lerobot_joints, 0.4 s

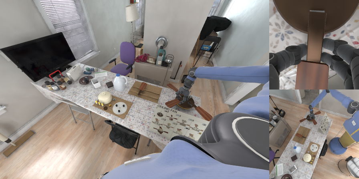R joints 78 85 -107 98 -63 -6 -83, 507 -743 888, -2 -1 -100, -100 -7 2, 22, tips 0 -22 176, 15 22 177, -15 22 178. Torso joints 881. Base. Head -23 46. Camera 127 -43 1698, 64 -27 -72, -39 -92 -1
{"j1.pos": 78.2, "j2.pos": 85.4, "j3.pos": -107.4, "j4.pos": 97.6, "j5.pos": -62.5, "j6.pos": -5.5, "j7.pos": -82.7, "grip.pos": 14, "thumb_x.pos": 0.0, "thumb_y.pos": -22.2, "thumb_z.pos": 175.7, "index_x.pos": 15.2, "index_y.pos": 22.4, "index_z.pos": 177.4, "middle_x.pos": -15.2, "middle_y.pos": 22.0, "middle_z.pos": 177.7, "t1.pos": 881.3, "forward.pos": 0.0, "left.pos": 0.0, "turn_left.pos": 0.0, "pan.pos": -22.9, "tilt.pos": 45.8}

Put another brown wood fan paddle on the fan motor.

{"j1.pos": 76.8, "j2.pos": 85.5, "j3.pos": -108.0, "j4.pos": 96.9, "j5.pos": -60.4, "j6.pos": -5.6, "j7.pos": -85.6, "grip.pos": 5, "thumb_x.pos": 0.0, "thumb_y.pos": -0.5, "thumb_z.pos": 166.4, "index_x.pos": 15.2, "index_y.pos": 5.5, "index_z.pos": 171.7, "middle_x.pos": -15.2, "middle_y.pos": 3.7, "middle_z.pos": 170.8, "t1.pos": 881.4, "forward.pos": -0.1, "left.pos": 0.0, "turn_left.pos": 0.0, "pan.pos": -22.8, "tilt.pos": 45.8}
